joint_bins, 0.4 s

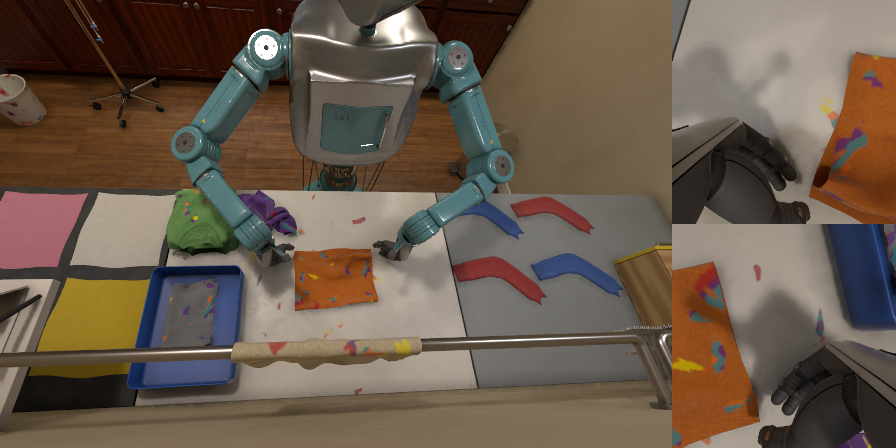R joints 62 42 -65 88 75 -90 98, 465 -201 43, -42 61 -68, 33 -59 -74, 23, tips 15 28 124, 21 66 125, 4 66 125. L joints 68 29 -75 90 73 -90 121, 456 88 43, -36 -60 -72, -28 -66 69, 23, tips 15 -28 124, 21 -66 125, 4 -66 125. Torso joints 301. Base. Camera 800 -139 905, -44 9 -89, 4 100 9

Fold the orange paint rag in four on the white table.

144 124 118 144 109 112 110 182 128 110 128 128 146 128 128 146 128 145 119 117 135 116 109 107 181 128 146 128 128 110 128 128 110 128 128 128 128 128
